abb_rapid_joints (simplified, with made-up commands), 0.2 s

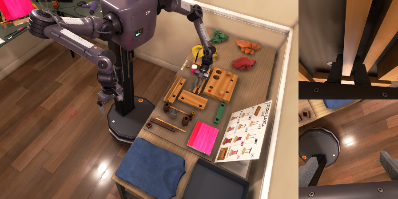R joints 12 119 -19 130 -68 18 125, 321 -401 1147, 0 0 -100, 0 -100 0, 110. L joints 32 60 -74 69 -36 22 19, 422 319 808, 17 -55 -82, 96 30 0, 17. Torso joints 886. Base. Camera 865 -723 2000, -41 45 -80, 71 70 3
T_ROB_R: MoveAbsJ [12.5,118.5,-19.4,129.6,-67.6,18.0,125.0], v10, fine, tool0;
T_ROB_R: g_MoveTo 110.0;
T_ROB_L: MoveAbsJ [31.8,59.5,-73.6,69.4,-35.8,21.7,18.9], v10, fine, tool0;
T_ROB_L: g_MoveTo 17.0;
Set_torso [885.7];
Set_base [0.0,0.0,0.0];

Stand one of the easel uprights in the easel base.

T_ROB_R: MoveAbsJ [12.4,118.5,-19.2,129.5,-67.7,18.0,125.0], v10, fine, tool0;
T_ROB_L: MoveAbsJ [31.9,59.7,-73.5,69.7,-35.9,21.6,19.0], v10, fine, tool0;
T_ROB_L: g_MoveTo 0.3;
